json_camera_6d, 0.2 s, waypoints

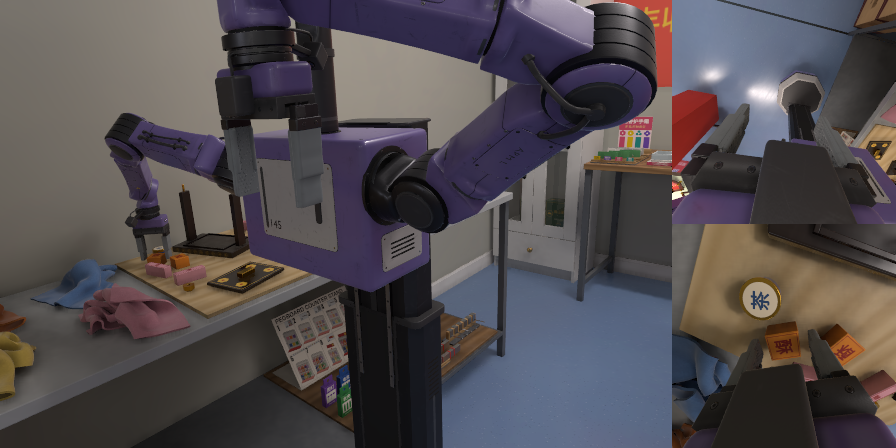R -554 95 1489, 7 96 28, 100 -7 -3, 66. L -64 -38 507, 8 96 28, -71 -14 69, 94. Base. Camera 510, -8 -96 -28
{"right": {"position": [-0.554, 0.095, 1.489], "rotation": [0.012, -0.277, 0.961, 0.997, -0.069, -0.032], "gripper": 0.066}, "left": {"position": [-0.064, -0.038, 0.507], "rotation": [-0.701, 0.250, -0.668, -0.709, -0.145, 0.690], "gripper": 0.094}, "base": [0.000, 0.000, 0.000]}

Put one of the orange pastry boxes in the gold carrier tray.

{"right": {"position": [-0.554, 0.101, 1.491], "rotation": [-0.005, -0.280, 0.960, 0.997, -0.075, -0.017], "gripper": 0.066}, "left": {"position": [-0.063, -0.037, 0.507], "rotation": [-0.701, 0.250, -0.668, -0.709, -0.145, 0.690], "gripper": 0.094}, "base": [0.000, 0.000, 0.000]}
